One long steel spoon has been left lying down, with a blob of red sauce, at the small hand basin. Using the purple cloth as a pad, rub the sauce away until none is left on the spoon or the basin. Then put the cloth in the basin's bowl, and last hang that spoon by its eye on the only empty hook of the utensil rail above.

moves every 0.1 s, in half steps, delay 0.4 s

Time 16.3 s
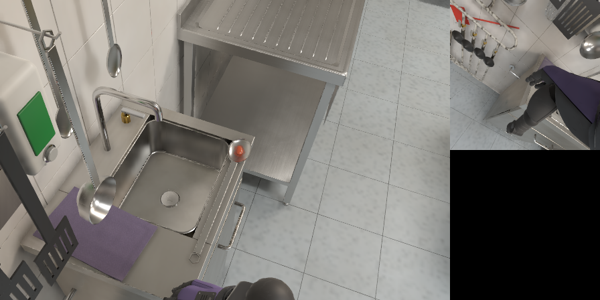C552 R499707306500600500405500532093t515490622i521603619m504605623r487605619l472601598e605671294

hold
B503500494
B510500479
B519500462
B525500450
B526501450
B520502460
B510502479
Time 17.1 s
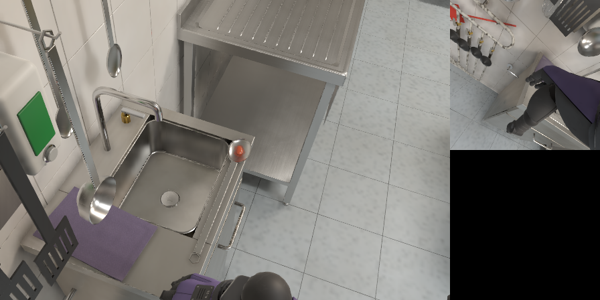C552 R498707311500600500407500536093t515490622i521603619m504605623r487605619l472601598e604671295

hold
hold
hold
hold
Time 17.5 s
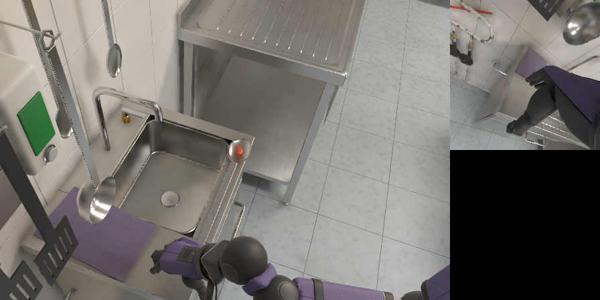C552 R491707329499600500412499548093t515490622i521603619m504605623r487605619l472601598e594671298

hold
R481502512t500501500i500499501m500498500r500499500l500499501
R461504526500498500500t500510500i500491503m500490500r500490500l500493504
R441506540500496500500t500512500i500489503m500488500r500488500l500492504
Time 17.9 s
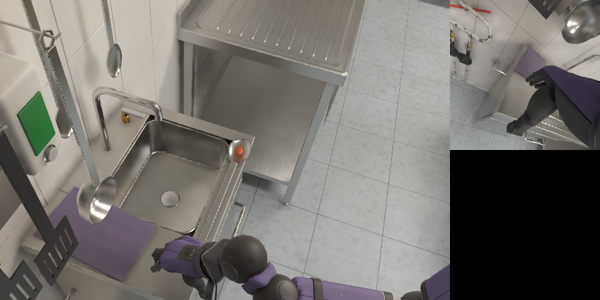C552 R492707328500600500412500548093t515490622i521603619m504605623r487605619l472601598e594671298

R433510545500496500500t500511500i500489503m500488500r500489500l501491504
R423510549500496500500t500511500i500489502m500488500r500490500l501491504
R420510552499496501500t500506500i500498500m500499500r500495500l500496502
R421512554499496501500t501521499i499491501m500495500r500495500l500496501
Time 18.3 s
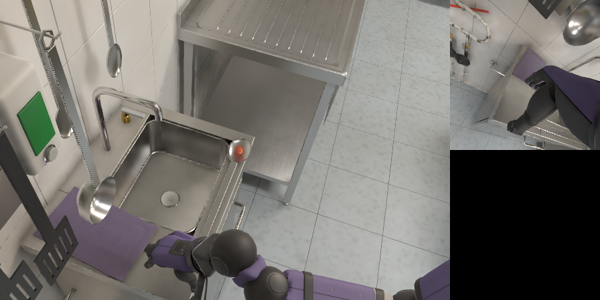C552 R486708332500600500412500547088t515496622i521598621m504599623r488599620l472598601e590671299

R423516552t500501500i500497500r500497500l500498501
R425518549t500499500
R433520545t500500499i500497500m500498500
R450518534t501521496i500487500m500493499
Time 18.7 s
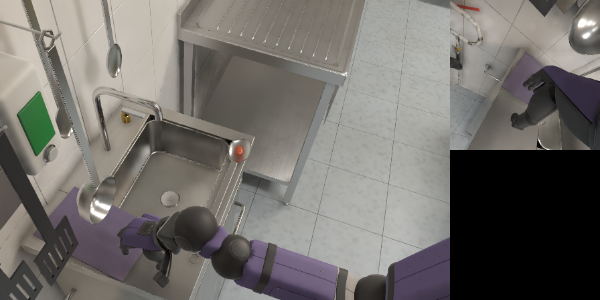C552 R470710343500600500410500544066t515508622i521588623m504589623r488589620l472589604e575669304

R466512522t500501500i500499500m500499500
R483508511t500492501i500505500m500501500
R493502504501498501500
R500500500m500502500
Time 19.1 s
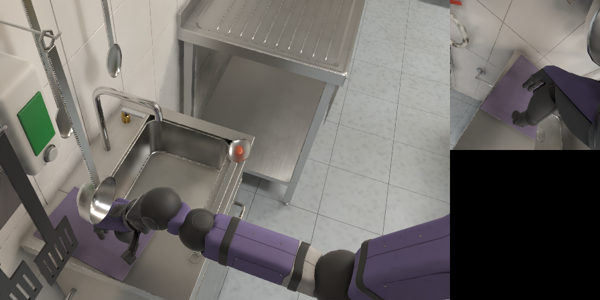C552 R455714353501600500410501543055t515514622i521583623m504585623r488586620l472587605e559663312

R503500500500500500500
hold
R499502501
R491514503
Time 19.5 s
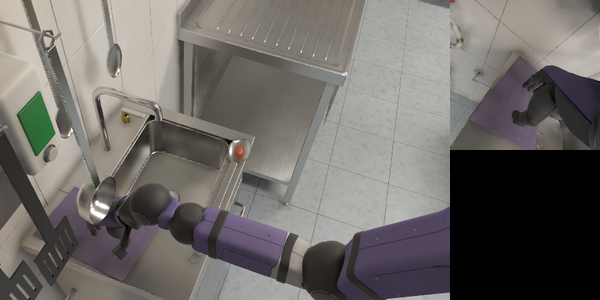C552 R451715355500600500410500543058t515511622i521585623m504584623r488586620l472587605e554660315

R489524505
R490528504
R494524503
R496514501
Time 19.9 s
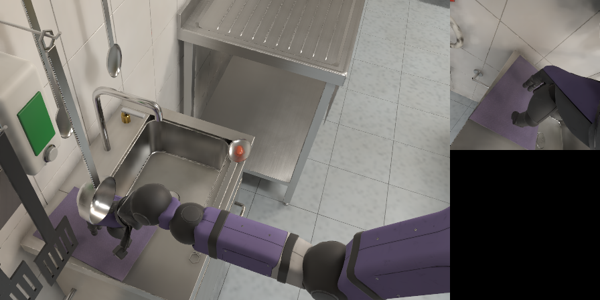C552 R451716356500600500410500543060t515510622i521585623m504585623r488586620l472587605e555660315

hold
hold
hold
hold
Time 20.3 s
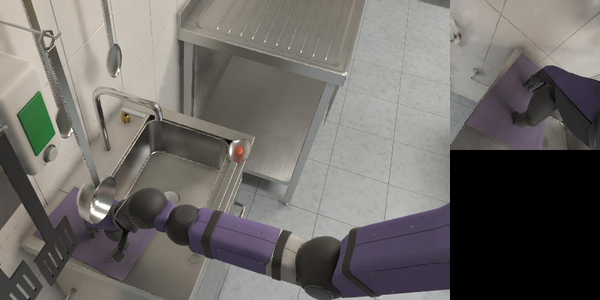C552 R449721356500600500410500543060t515510622i521585623m504585623r488586620l472587605e552658316

R501506499t499500500
hold
R501506499
Ri500500499
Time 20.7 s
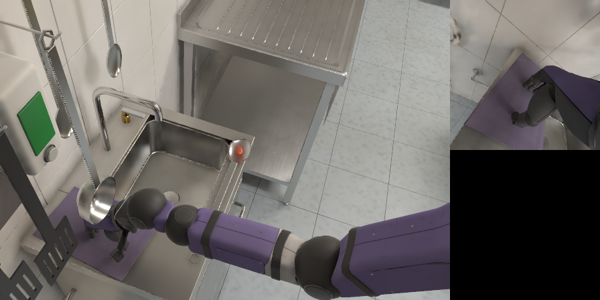C552 R449721356500600500410500543060t515510622i521585623m504585623r488586620l472587605e552658316

R503508500t500501499
hold
hold
Rm500501500
